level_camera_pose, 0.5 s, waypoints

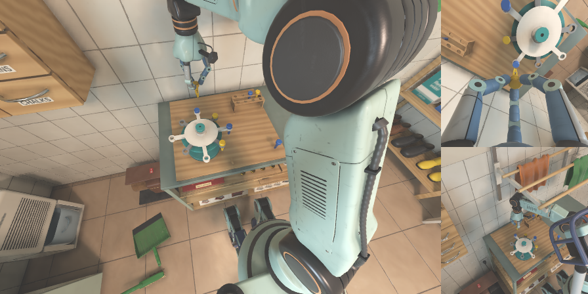R -86 325 442, 0 100 1, -95 0 -32, 19, tips 0 -17 147, 16 10 146, -15 8 147. Base. Camera 596, 0 87 50, 100 0 0
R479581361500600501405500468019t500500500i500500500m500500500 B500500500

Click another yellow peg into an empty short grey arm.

R460594348500600501412500453004t500507497i491495496m511494495
